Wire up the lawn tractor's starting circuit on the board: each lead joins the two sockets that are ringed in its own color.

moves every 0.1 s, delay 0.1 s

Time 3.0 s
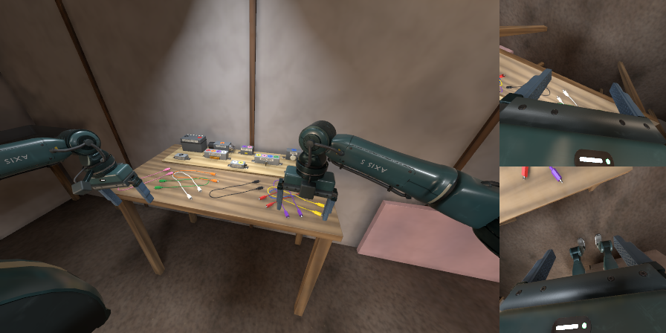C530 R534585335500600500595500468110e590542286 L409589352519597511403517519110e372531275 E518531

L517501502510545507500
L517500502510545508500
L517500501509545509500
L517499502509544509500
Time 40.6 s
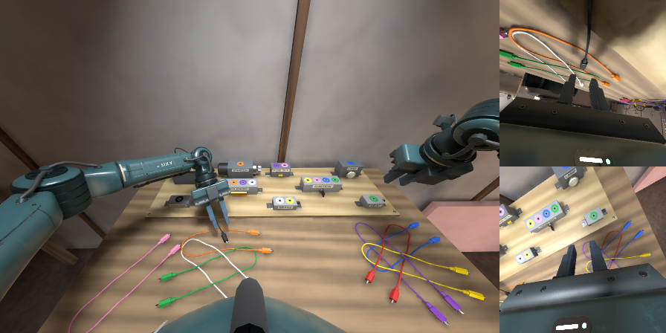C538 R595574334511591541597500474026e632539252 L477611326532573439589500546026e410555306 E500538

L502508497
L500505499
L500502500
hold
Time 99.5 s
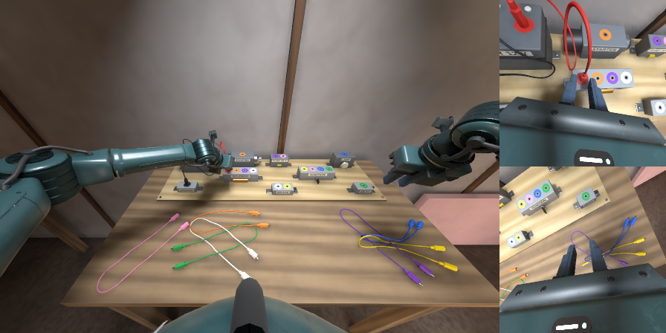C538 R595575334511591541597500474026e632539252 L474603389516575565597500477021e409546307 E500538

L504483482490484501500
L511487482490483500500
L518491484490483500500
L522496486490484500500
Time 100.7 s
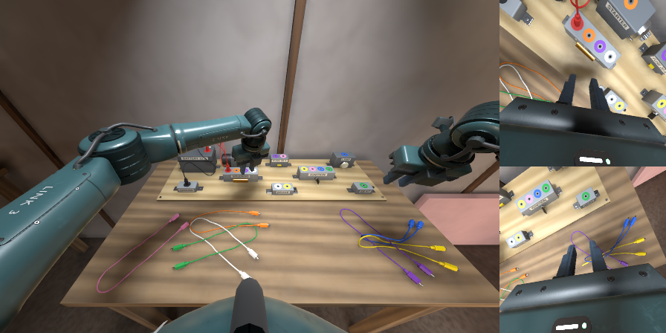C538 R595575334511591541597500474026e632539252 L496594370486595527588499547026e441540314 E500538

L526499488493484494500
L525499488493485494500
L521499490494487495500
L515499493496491496500
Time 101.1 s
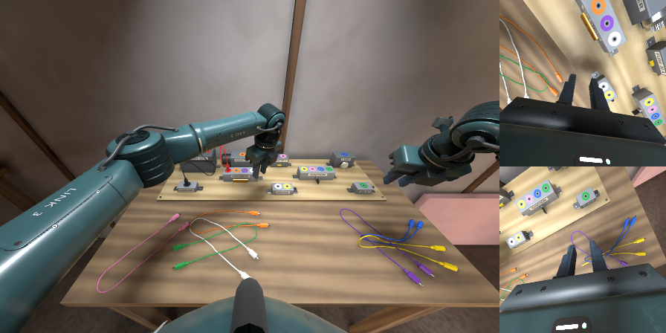C538 R595575334511591541597500474026e632539252 L508593364491599511573499568026e452541314 E500538

L507500497
hold
hold
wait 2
B499497498
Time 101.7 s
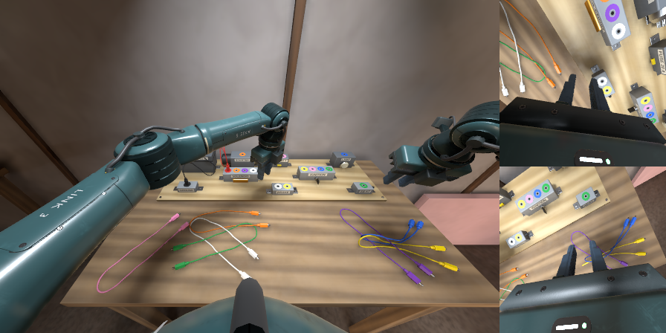C538 R595575334511591541597500474026e632539252 L511593363493599508569499572026e455541313 E500538

B498493496
B498488494
B497484493
B496481491
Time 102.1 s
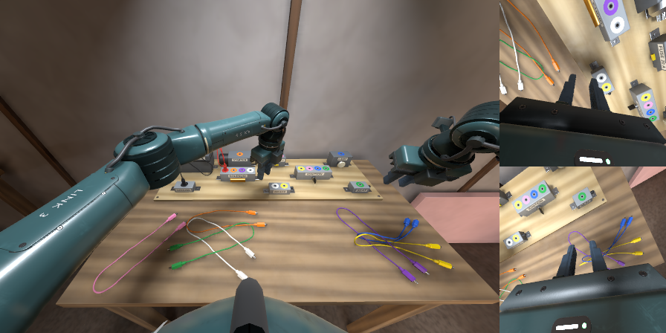C538 R595575334511591541597500474026e632539252 L511593363493599508569499572026e455541313 E500538

B494477489
B494474486
B493471485
B493468484
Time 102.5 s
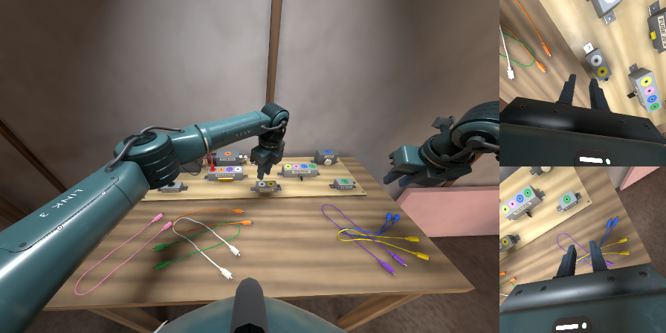C538 R595575334511591541597500474026e632539252 L511593363493599508569499572026e455541313 E500538

B492466483
B491465482
B491463481
B491462481
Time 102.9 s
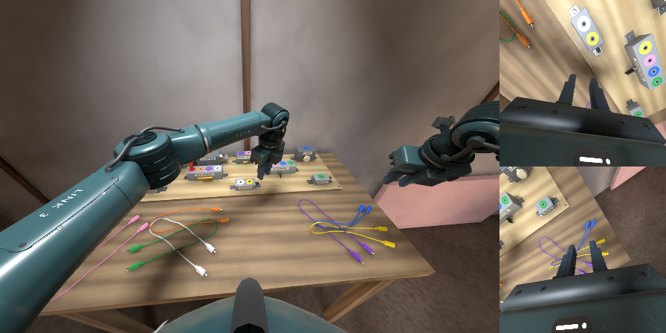C538 R595575334511591541597500474026e634539250 L511593363493599508569499572026e458541313 E500538

B491461481
B491461480
B491462480
B491463481
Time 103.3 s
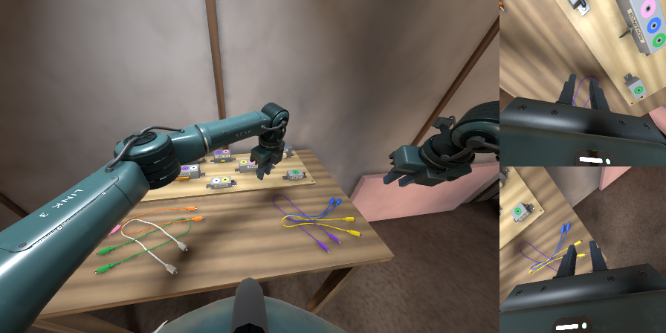C538 R595575334511591541597500474026e632539252 L511593363493599508569499572026e455541313 E500538

B491464482
B492465483
B492468484
B493471485
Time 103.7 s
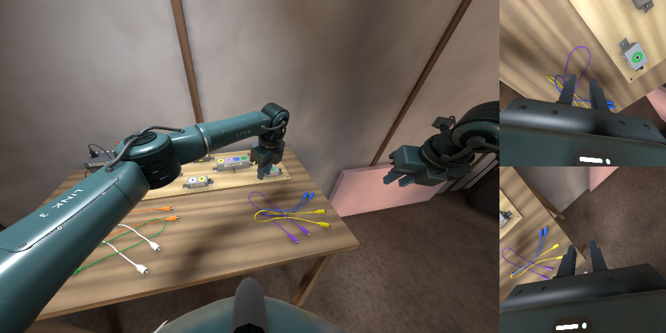C538 R595575334511591541597500474026e632539252 L511593363492599508569499572026e455541313 E500538

B494473486
B495476488
B495480490
B496484492
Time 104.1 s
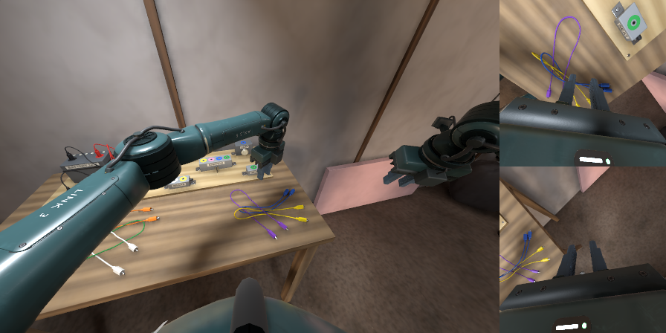C538 R595575334511591541597500474026e632539252 L511593363492599508569499572026e455541313 E500538

B497488494
B498492496
B499496498
hold
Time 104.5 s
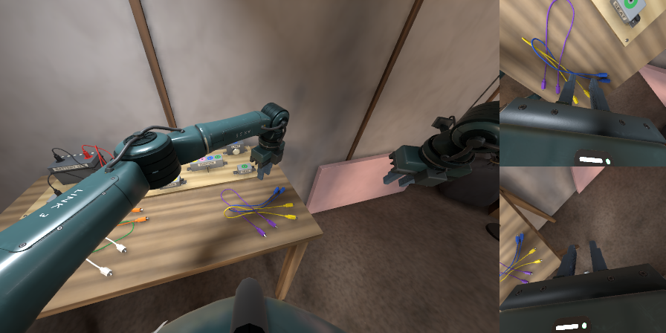C538 R595575334511591541597500474026e632539252 L511593363492599508569499572026e455541313 E500538

hold
hold
hold
L503503498498497498500
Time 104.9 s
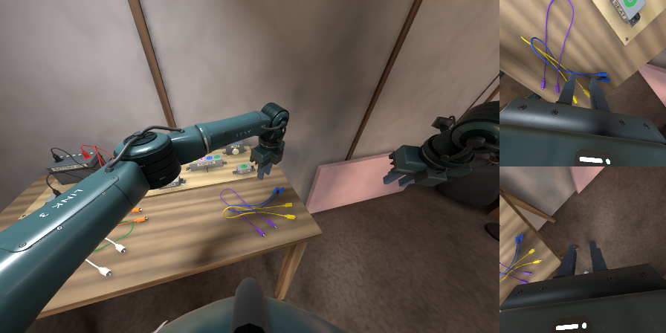C538 R595575334511591541597500474026e632539252 L511593363493599508569499572026e455541313 E500538

L506506496495493495500
L509508494493490492500
L511509492493488490500
L512510492493486490500
